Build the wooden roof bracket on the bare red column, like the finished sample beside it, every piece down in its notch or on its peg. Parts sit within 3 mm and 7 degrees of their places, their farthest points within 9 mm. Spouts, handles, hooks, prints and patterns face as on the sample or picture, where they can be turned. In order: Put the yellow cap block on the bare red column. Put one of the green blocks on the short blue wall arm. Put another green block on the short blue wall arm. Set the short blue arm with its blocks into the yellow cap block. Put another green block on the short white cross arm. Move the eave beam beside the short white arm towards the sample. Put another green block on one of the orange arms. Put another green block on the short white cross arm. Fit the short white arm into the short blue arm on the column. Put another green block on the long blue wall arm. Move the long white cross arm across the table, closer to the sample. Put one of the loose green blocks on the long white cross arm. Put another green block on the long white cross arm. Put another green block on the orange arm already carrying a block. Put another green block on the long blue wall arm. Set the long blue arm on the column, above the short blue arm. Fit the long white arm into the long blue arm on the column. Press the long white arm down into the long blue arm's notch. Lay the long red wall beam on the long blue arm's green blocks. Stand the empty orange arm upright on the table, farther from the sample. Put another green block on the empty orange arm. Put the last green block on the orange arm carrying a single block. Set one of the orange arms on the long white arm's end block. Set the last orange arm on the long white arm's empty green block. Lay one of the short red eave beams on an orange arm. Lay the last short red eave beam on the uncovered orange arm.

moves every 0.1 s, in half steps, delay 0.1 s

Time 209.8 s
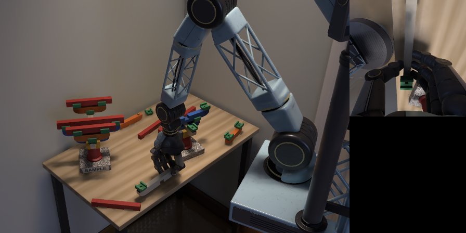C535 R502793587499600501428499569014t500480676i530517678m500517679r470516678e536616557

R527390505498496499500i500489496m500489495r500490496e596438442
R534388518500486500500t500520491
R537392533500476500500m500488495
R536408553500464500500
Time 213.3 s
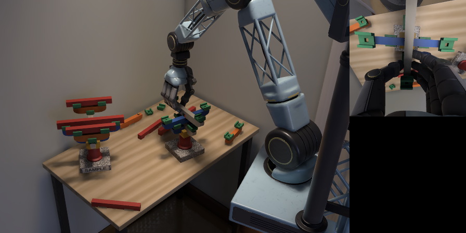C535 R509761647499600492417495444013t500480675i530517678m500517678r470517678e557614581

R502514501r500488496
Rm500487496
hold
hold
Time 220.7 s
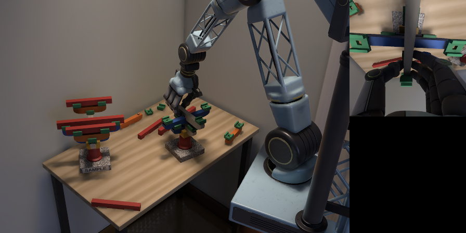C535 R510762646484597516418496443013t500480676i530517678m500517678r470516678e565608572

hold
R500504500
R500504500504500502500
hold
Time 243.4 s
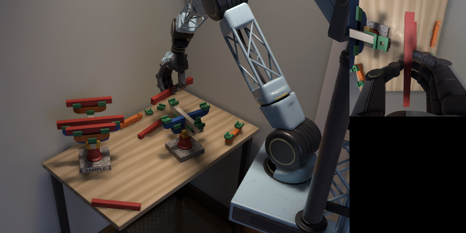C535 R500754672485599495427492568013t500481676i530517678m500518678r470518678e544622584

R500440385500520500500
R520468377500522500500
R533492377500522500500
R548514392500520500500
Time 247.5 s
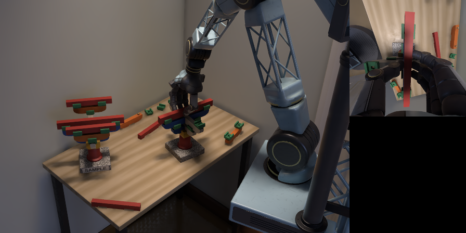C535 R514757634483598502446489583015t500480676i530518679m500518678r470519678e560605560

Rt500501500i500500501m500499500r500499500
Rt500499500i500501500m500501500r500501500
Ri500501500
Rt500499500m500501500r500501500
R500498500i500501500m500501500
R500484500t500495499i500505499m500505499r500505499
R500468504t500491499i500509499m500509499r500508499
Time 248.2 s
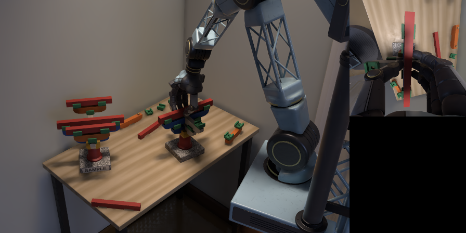C535 R514757634483599502446489583019t500478676i530520679m500520678r470520679e561605559

R500452521501496498500t500488500i500511500m500511500r500511500
R495444540499490497500t500488500i500512500m500512501r500511500
R479458561500474496500t500488500i500511500m500512500r500511500
R462480577502456492500t500488500i500512500m500512500r500512500
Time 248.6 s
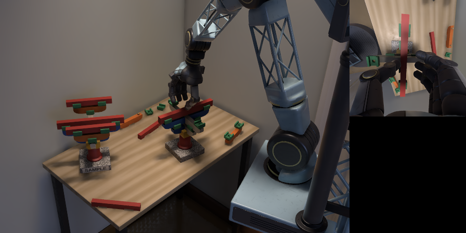C535 R514747639484599501441489580042t500466676i530532678m500532678r470531678e562605559

R445500582505446491500t500488500i500512500m500512500r500512500
R440510579507442490500t500488500i500512500m500512500r500512500e434544556
R438514571506440492500t500487500i500512500m500512500r500512500e437546555
R432520568508440493500t500487500i500512500m500512500r500512500
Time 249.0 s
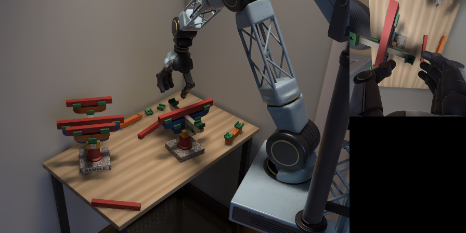C535 R502747656491600500414492550069t500453676i530545678m500546678r470545678e549614572

R431524566510442494500t500487500i500512500m500512500r500512500
R430526560512442495500t500487500i500512500m500512500r500512500
R425528556513442498500t500487500i500512500m500512500r500512500
R425532553512442499500t500487500i500512500m500511500r500512500
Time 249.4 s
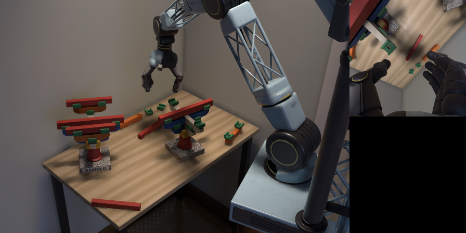C535 R487752670496600503400495508098t500439676i530560678m500560678r470560678e539624583

R425536551512442499500t500486500i500511500m500511500r500512500
R424542546513440500500t500488500i500511500m500511500r500511500
R423550539512442502500t500488500i500511500m500512500r500511500
R424556532512444504500t500494500m500508500
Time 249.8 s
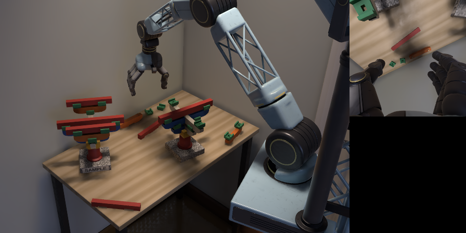C535 R471760680494600508407498464126t500424676i530574679m500574678r470574678e532636593

R427574523512448504500t500495500e470556539
R434590513511454506500e468560535
R451606503507470504500e469560533
R470608498505486503500e471558530
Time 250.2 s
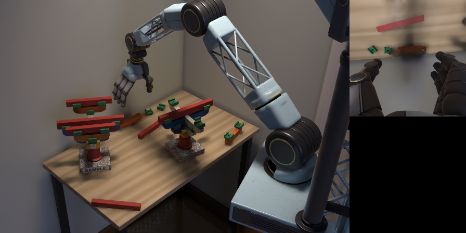C535 R456777685489599512426500433138t500419676i530579679m500580678r470579678e525649602

R485590494e478544520
R495566493501500503500e485532512
R499538497
R500522500
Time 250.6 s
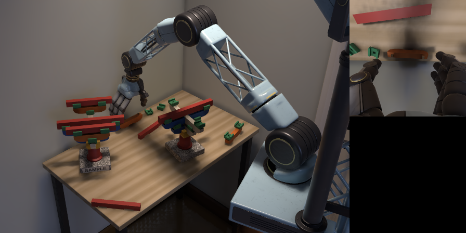C535 R453795684488599512428500430139t500418676i530579679m500580678r470579678e521657605

hold
hold
hold
hold
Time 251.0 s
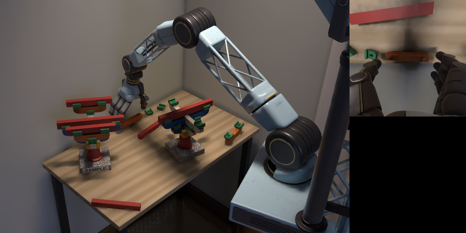C535 R453796684488598512428500431139t500418676i530579679m500580678r470579678e521657605

hold
R502510501
R502520501
R502530501
R500532500
R500526500
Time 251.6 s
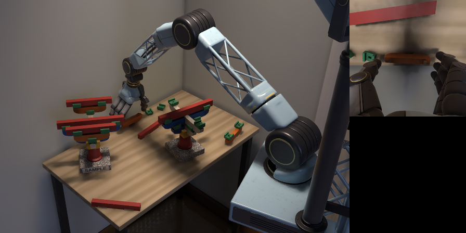C535 R453801684488598512428500431139t500418676i530579679m500580678r470579678e520661607

R500518500
R500510500
hold
hold
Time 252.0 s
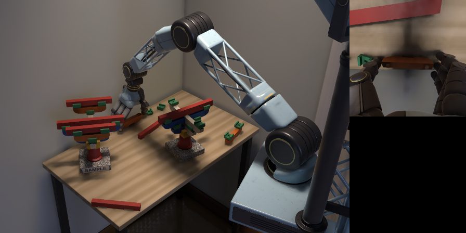C535 R453804684488598512428500431139t500418676i530579679m500580678r470579678e520662608

hold
Rt500510502m500489502
Rt500521505m500486503
Rt500521505m500486503
Rt500521504m500486503
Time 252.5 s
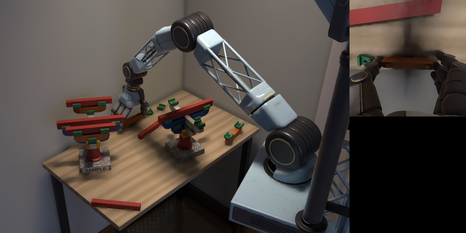C535 R453804684488598512428500431128t500425678i530579679m500576679r470579678e520662608

Rt500521504m500485503
Rt500521503
Rt500521503
Rt500521503m500482503
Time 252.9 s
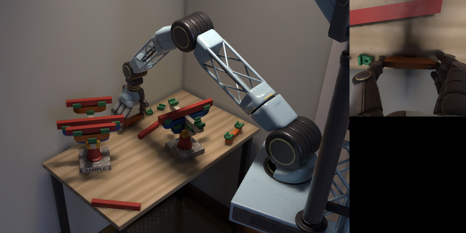C535 R453804684488598513428500431127t500430680i530579679m500581678r470579678e520662607

Rt500521502
hold
hold
R501488498
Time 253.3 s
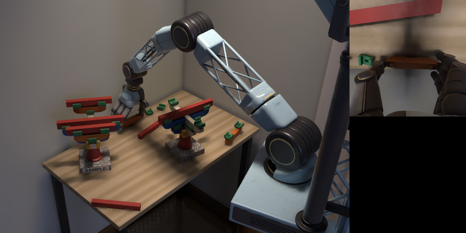C535 R453804684488598513428500431127t500433681i530579679m500583678r470579678e520662607

R504472500
R525456509
R550450517
R582456530
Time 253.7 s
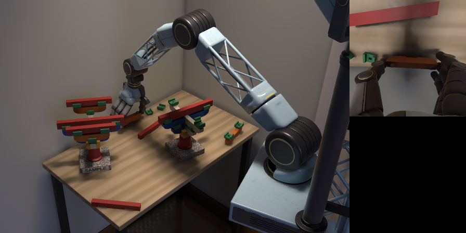C535 R457797685488598513428500430127t500434681i530579679m500584677r470579678e524656607

R604470539500498500500
R617482544
R620488543e566472528
R618492542498498499500e565476527
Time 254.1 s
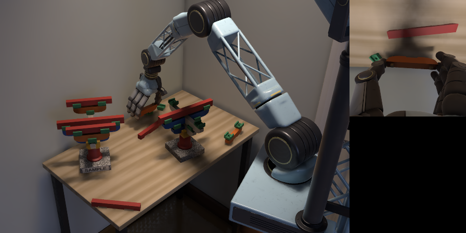C535 R479792694487598513429500430127t500434682i530579679m500584677r470579678e539647612

R619496540
R620500543
R616508541500498500500
R602520538
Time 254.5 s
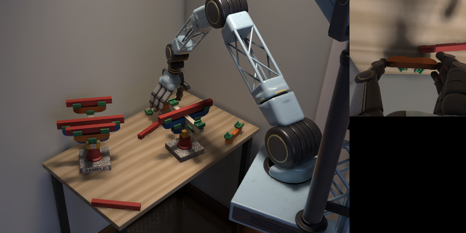C535 R504791703487598512429500429127t500434681i530579679m500584677r470579678e554644619

R582532530
R548538516501500498500
R520538506
R504528502
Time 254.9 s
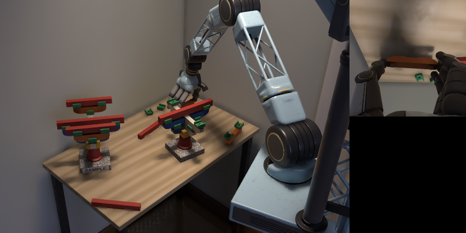C535 R519798708488598512430500428127t500434681i530579679m500584677r470579678e560648625

R502516501
hold
R498500499
hold
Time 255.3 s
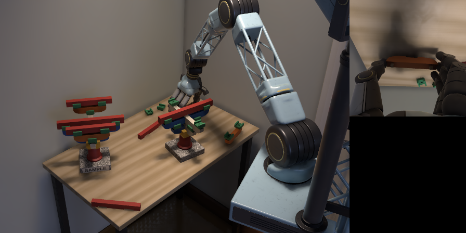C535 R520801708488598513430501429127t500434681i530579679m500584677r470579678e560649626

R500500500
hold
hold
R502504501503500499500
R504508502505500498500
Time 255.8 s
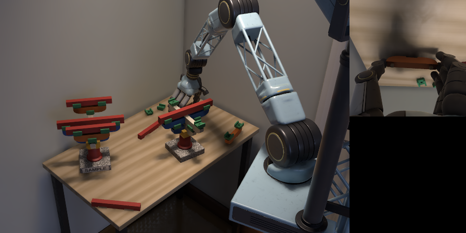C535 R520802709488598513430501429127t500434681i530579679m500584677r470579678e559649626

R504510500504500497500
R503510499
R501508498
R498506499
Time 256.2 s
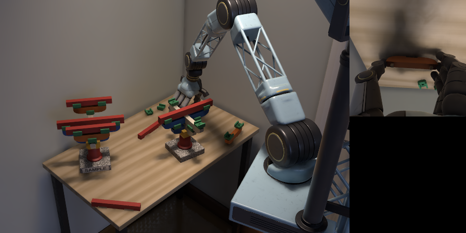C535 R520804709489598515430503429127t500434682i530579679m500584677r470579678e558650626

hold
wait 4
Rt500505503m500499502
Rt500510503m500496503
hold
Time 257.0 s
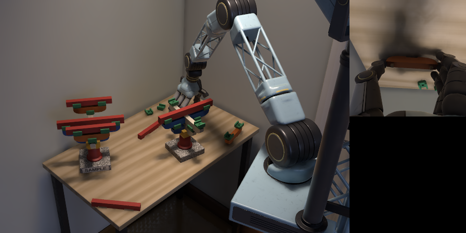C535 R520804709489598515430503429129t500434682i530579679m500586677r470579678e558650626

Rt500510503m500495503
Rm500496503
Rt500506502m500496503
hold
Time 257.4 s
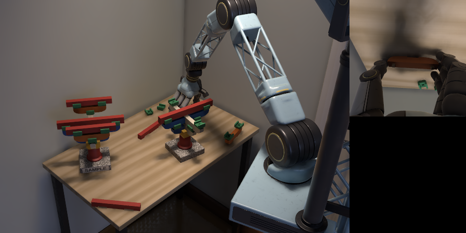C535 R520804709489598515430503429130t500437685i530579679m500591677r470579678e558650626

hold
hold
R499486502
R494472503
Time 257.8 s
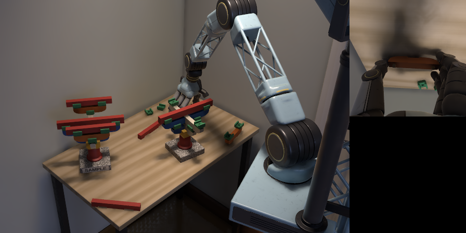C535 R520803709489598515430503429130t500438685i530579679m500591678r470579678e558650626

R475462505
R454464505e470494480
R437474508
R435486508
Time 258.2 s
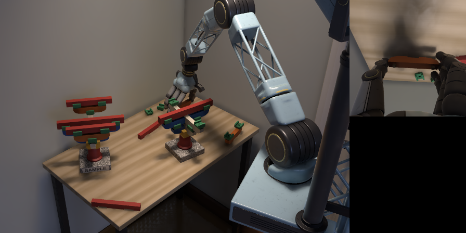C535 R511796710489598515430503428130t500438685i530579679m500591678r470579678e553649622

R449492507
R464496504
R481496501
R490500502
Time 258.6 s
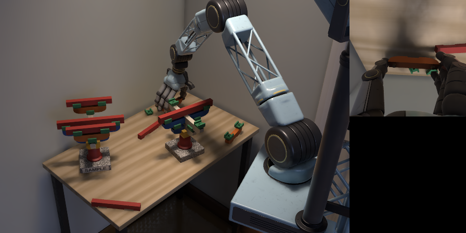C535 R503795711489598515430503429130t500438685i530579679m500591678r470579678e549651622

hold
hold
hold
R492498498500502500500t500470491i500498500m500499501r500497500
R482496495499504502500i500494500r500494500
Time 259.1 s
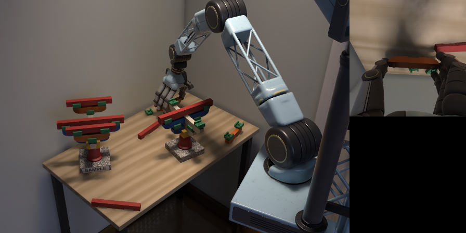C535 R502795711489598515430503429133t500434685i530579679m500591678r470579678e548651622

R465494493496510503500i500491500r500491500
R452492493495518502500i500490500r500490500
R430490490494524503500i500490500r500489500
R419488487494528503500i500490500r500489500
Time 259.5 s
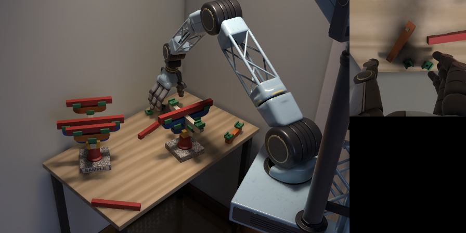C535 R492794709489599513422499438152t500409677i530568679m500591679r470567678e542654620

R419488487493530505500i500490499m500500499r500489499
R428496487493528505500i500489500r500489500
R444504491495522504500i500489500r500489500
R461512493496514503500i500489500r500488500
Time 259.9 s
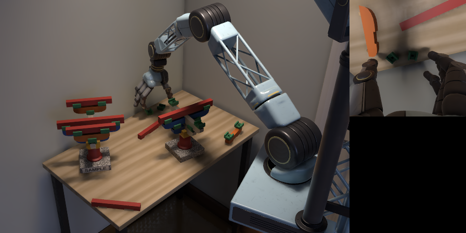C535 R477792706488599510411494455152t500408676i530556678m500590678r470554678e533659617

R480518496499508502500i500489500r500488500
R493518501i500488500r500488500
R500512500i500488500r500488500
Ri500488500r500488500
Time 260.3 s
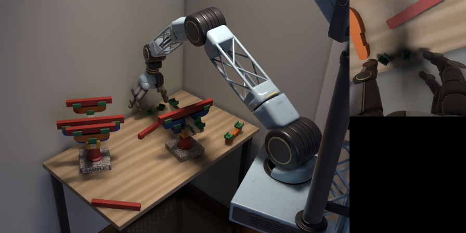C535 R474796706488599510409493458152t500408676i530542678m500590678r470540678e531661617

R502502501t500504501i500499500m500497501r500499500
Rt500514504i500497499m500491503r500497499
Rt500502500i500497500m500496500r500498500
Rt500502498i500495500m500495499r500496500
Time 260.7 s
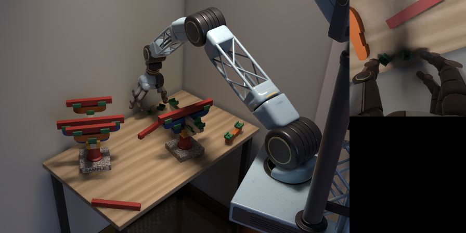C535 R474796706488599510409493458146t500415678i530537678m500584680r470535678e531662618

Rt500502497i500495500m500495498
Rt500507498i500497500m500492499
Rt500510499m500490500
Rt500511500m500490500
